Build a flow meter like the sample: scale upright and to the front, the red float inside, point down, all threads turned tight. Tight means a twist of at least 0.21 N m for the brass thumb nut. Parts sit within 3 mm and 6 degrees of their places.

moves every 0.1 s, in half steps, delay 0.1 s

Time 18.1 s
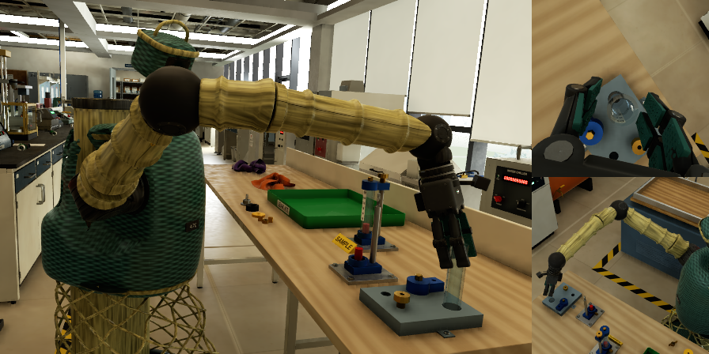C510 R597567447528594481444500417060e463501435

hold
R500500500
R500500500500500500460
R500500500500500500460
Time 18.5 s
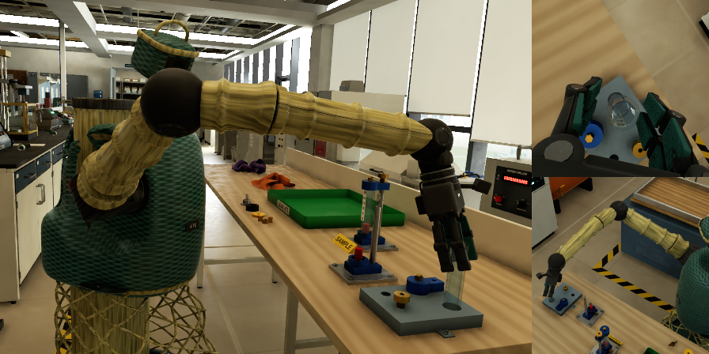C510 R597568447528594481444500417060e463502435

R500500500498500501460
R498498501498500501465
R499498503500500500500
hold
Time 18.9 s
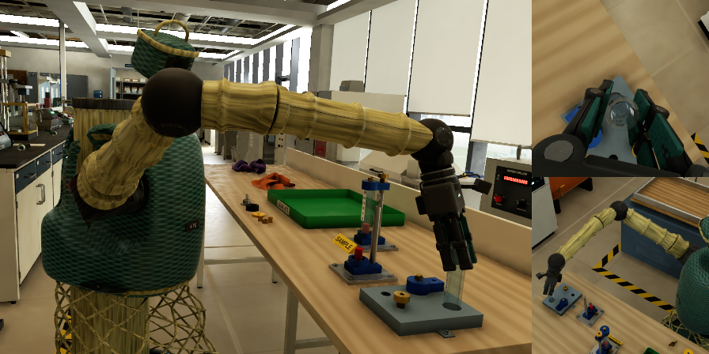C510 R597568447528594481444500417031e463501435

hold
hold
R500500500
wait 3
R501488502
R500474500
R498454501
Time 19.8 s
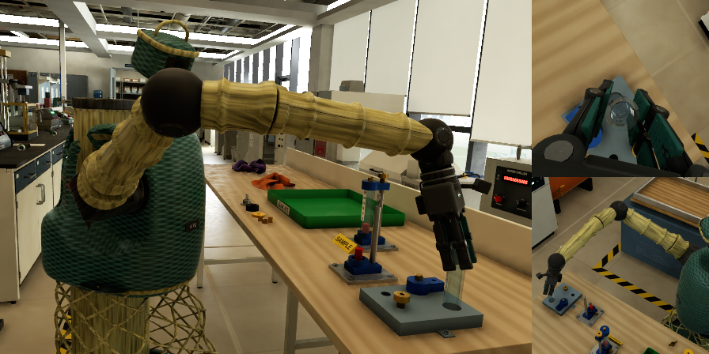C510 R597567447528594481444500417031e463501435

R495440503
R481438511500494500500
R463448521500486500500
R437464532500478500500
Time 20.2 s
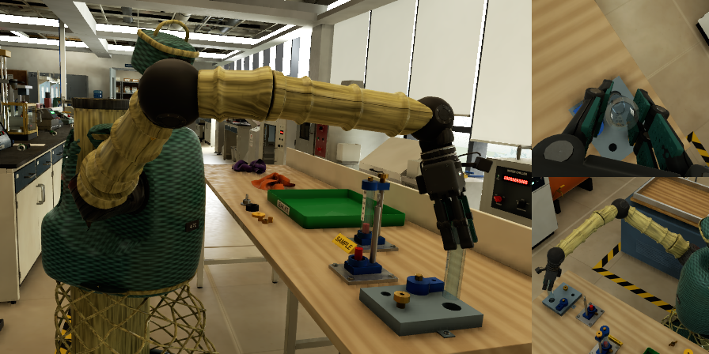C510 R594555449529594482446500416031e458496435

R416478541500470500500
R414486552501466502500
R422488559501464502500
R435490564501462502500
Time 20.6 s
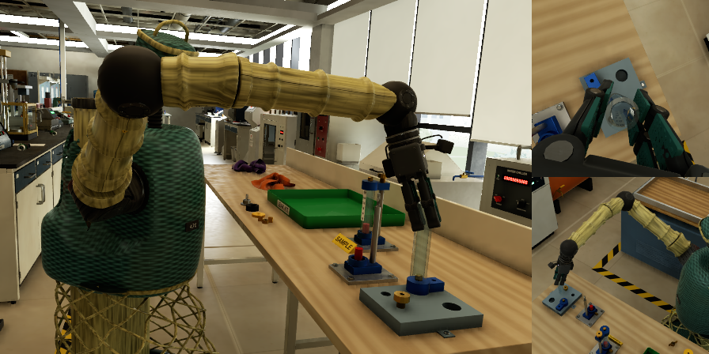C510 R579550456532594487463500407031e446494429

R443490569501460502500
R447488571501460502500
R451488573501462502500
R457486578501462502500e486508490
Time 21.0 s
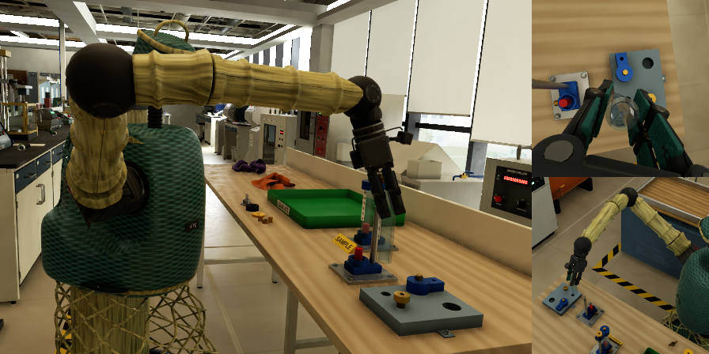C510 R566548470534594496491499400031e436494425

R466486584501462502500e499508496
R484492589501466502500
R498496589500472500500
R509508569500480500500
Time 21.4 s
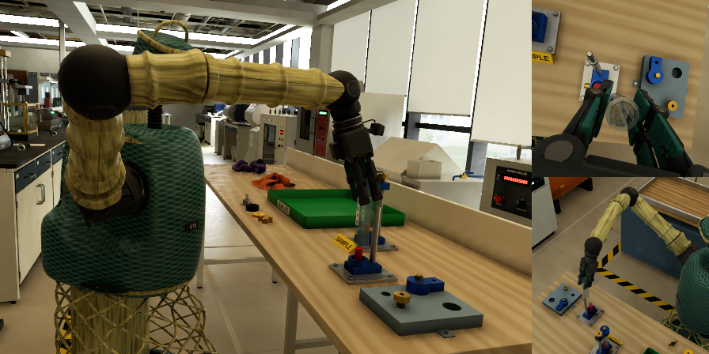C510 R559546487534594506517500402031e435495424

R512520543500488500500
R511524519
R507518507
R502508503
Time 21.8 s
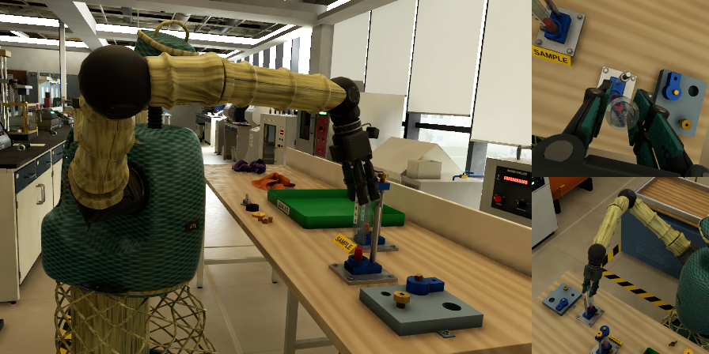C510 R561549498533594509527499404031e441495427

R501502502500498500500
hold
R500498500
R498498501
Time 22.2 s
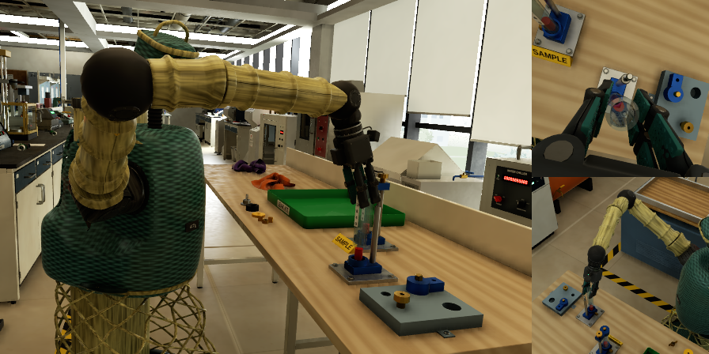C510 R561550498533594509528499404031e442495427

R499502503
R501508502
R501506502
R501502502
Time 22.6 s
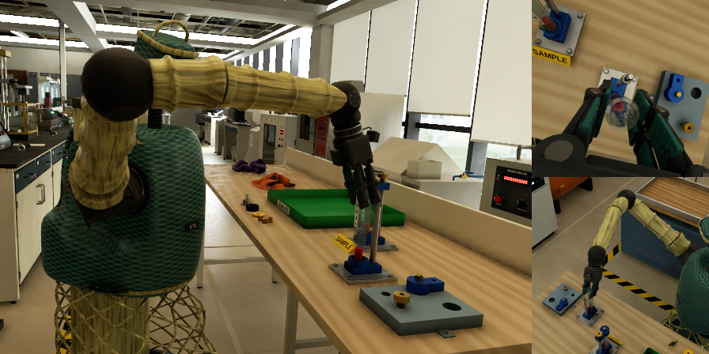C510 R561551498533594509528499404031e442495427

R499504503
R498512501
R500518500
R500524500
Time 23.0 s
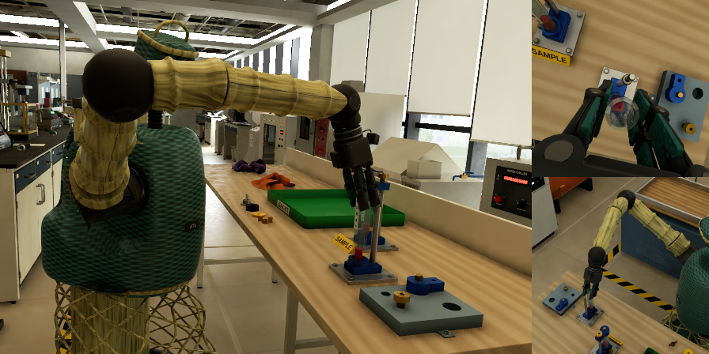C510 R561553499533594509528499404031e443496426

R500526500
R500526500
R500524500
R500522500
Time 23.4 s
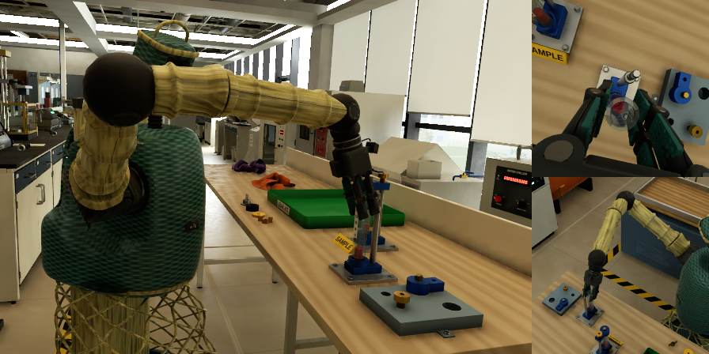C510 R561558498533594509528499404031e443498426

R498516501
R498508501
hold
R501504502
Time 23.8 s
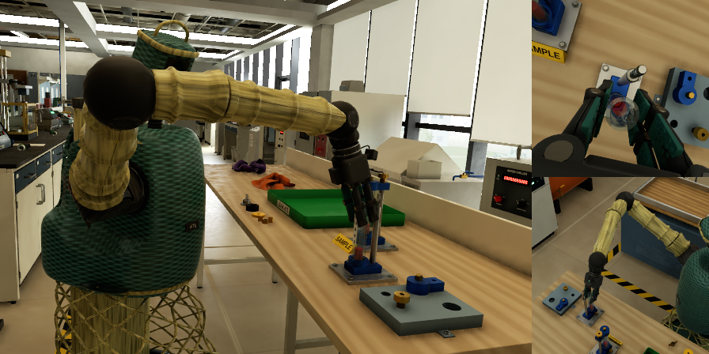C510 R561561498533594509528499404031e443499425

hold
hold
R501504502500500500521
hold
hold
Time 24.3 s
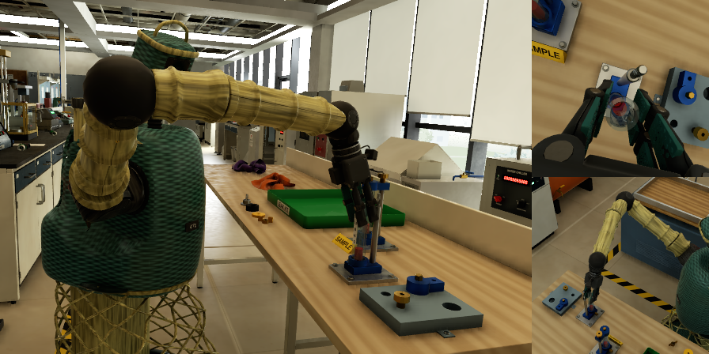C510 R561562499533594509528499404036e444499425

R500498500
hold
hold
hold
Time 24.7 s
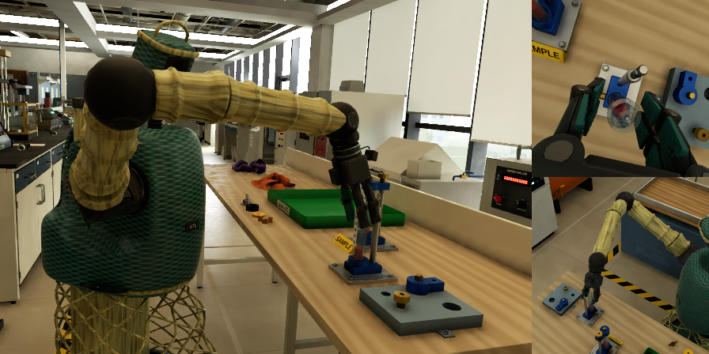C510 R561562498533594509528499404052e444499425

R497490499
R492478498
R486460497
R480446492500500500516
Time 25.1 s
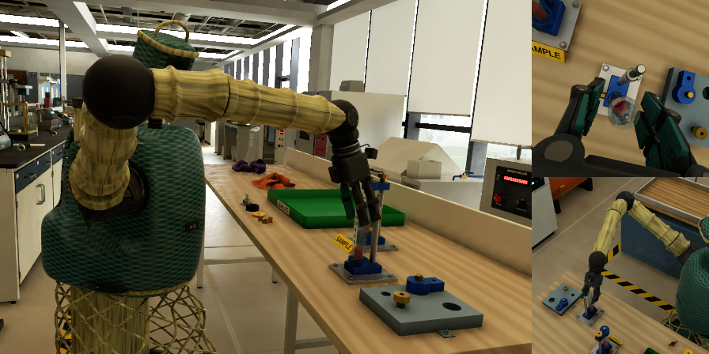C510 R561560498533594509528499404052e443498425

R474444477
R474450459
R484468438501498502500
R498492423501496502500
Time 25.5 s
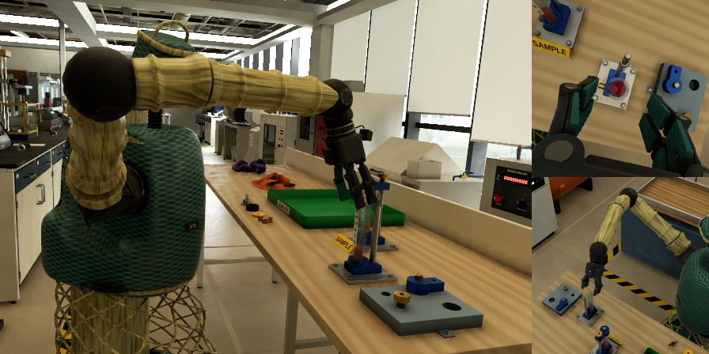C510 R556548493533594509528499404068e435496424

R519518419
R539538422500496500500e510542479
R554550431500496500500
R562558438
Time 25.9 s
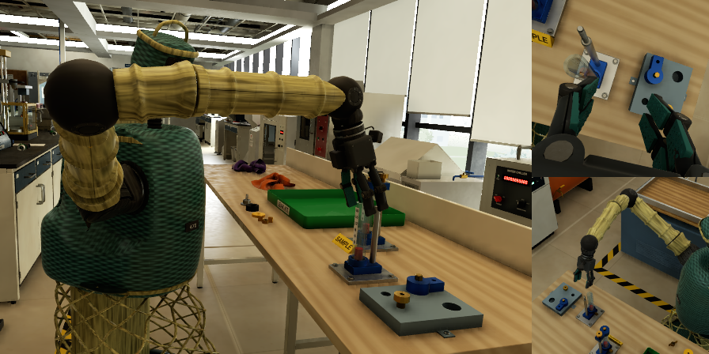C510 R559551477532594511531500405068e432503418

R568562453500498500500
R572566467
R572568477
R562562484
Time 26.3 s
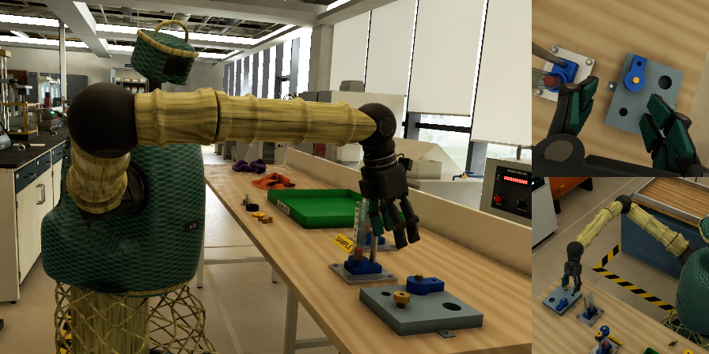C510 R573564466531594512533501406068e442510418

R543546492
R525530497
R510512500
R501504502499500498500
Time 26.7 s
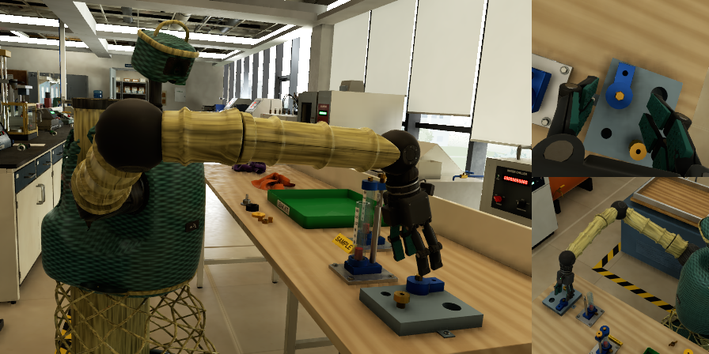C510 R583574463532594512533501405068e450515420

hold
hold
R505510504
R511526505
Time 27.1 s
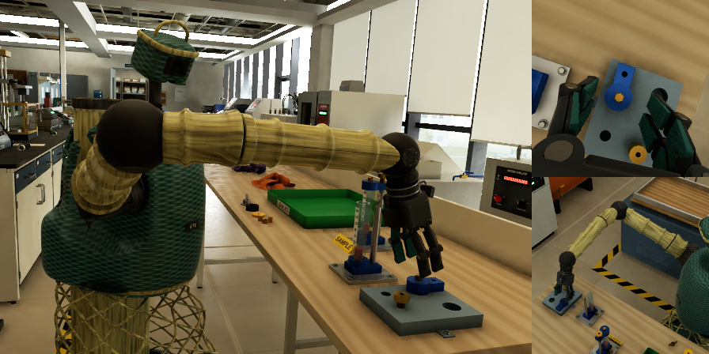C510 R583575463532594512533501406068e450515420

R517542507
R517546507
R512538506
R508524504
